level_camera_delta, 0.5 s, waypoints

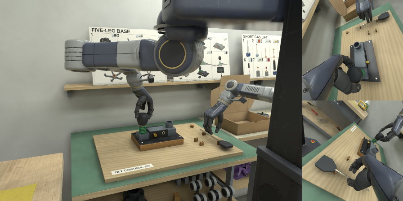R 313 377 970, 1 100 0, -93 0 -36, 21, tips 15 29 124, 23 65 125, 6 65 125, -10 41 66, -21 39 59. L -38 289 933, -18 96 -20, -65 -26 -72, 59, tips 15 -10 124, 24 -84 125, 6 -83 125, -10 -40 66, -21 -39 59. Base. Camera 448, 0 22 97, 100 -1 0

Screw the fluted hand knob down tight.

R500500500t500499500i500500500m500499500r500500500l500500500 L499499501500391500499t500500500i500500500m500500500r500500499l500499499 B500500500
